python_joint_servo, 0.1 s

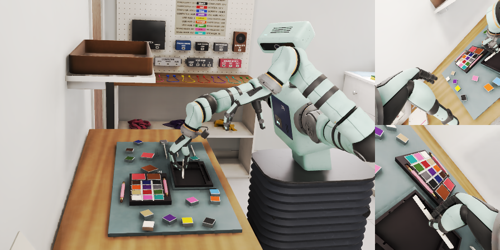R joints 93 8 -57 74 91 -122 118, 524 128 58, -26 -1 -97, 97 -1 -26, 1, tips 13 32 104, 18 46 105, 3 44 106. L joints -1 96 60 117 135 -116 71, 401 401 300, 0 0 -100, -100 0 0, 81, tips 13 10 103, 18 -89 104, 3 -90 105. Torso joints 150. Base. Camera 712 1386 626, -15 -94 -31, -99 14 5
right.servo_j([1.629, 0.142, -1.000, 1.285, 1.591, -2.121, 2.052])
right.gripper.move(0.001)
right.move_thumb(0.013, 0.032, 0.104)
right.move_index(0.018, 0.046, 0.105)
right.move_middle(0.003, 0.044, 0.106)
left.servo_j([-0.013, 1.675, 1.041, 2.041, 2.364, -2.030, 1.235])
left.gripper.move(0.081)
left.move_thumb(0.013, 0.010, 0.103)
left.move_index(0.018, -0.089, 0.104)
left.move_middle(0.003, -0.090, 0.105)
torso.move(0.150)
base.move(0.000, 0.000, 0.000)

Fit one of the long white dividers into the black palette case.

right.servo_j([1.631, 0.119, -1.004, 1.267, 1.573, -2.105, 2.049])
right.gripper.move(0.000)
right.move_thumb(0.013, 0.033, 0.105)
right.move_middle(0.003, 0.044, 0.105)
left.servo_j([-0.013, 1.675, 1.041, 2.041, 2.364, -2.029, 1.235])
